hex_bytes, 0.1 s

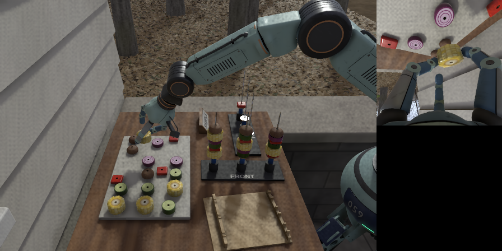R -139 544 761, -46 84 27, -89 -43 -17, 51, tips 0 -9 148, 47 28 148, -33 19 147. Base. Camera 656, -1 57 82, 100 1 0

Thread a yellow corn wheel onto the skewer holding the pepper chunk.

73574273E8057FD7FABEE800800800800800800800800800800800800
